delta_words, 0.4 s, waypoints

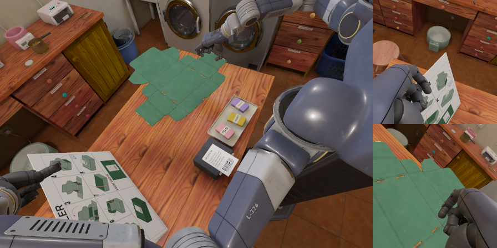R 46 562 654, -8 100 1, -96 -8 27, 34, tips 16 12 115, 16 78 108, 6 44 74, -10 40 66, -21 39 60. L -356 366 110, 15 75 64, 95 -28 11, 34, tips 16 -12 115, 16 -79 107, 6 -43 75, -10 -40 66, -21 -39 60. Base. Camera 1550, -9 87 49, 99 10 0

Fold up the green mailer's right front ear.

R right 19 down 66 away 41 ccw 15 tipleft 3 close 2t500503493i500500500m500500500r501500500l500500500 L right 28 down 24 away 56 tipnear 1 cw 16 tipleft 8 close 4t500496492i500501500m500500499r500500499l500500500 B500500500
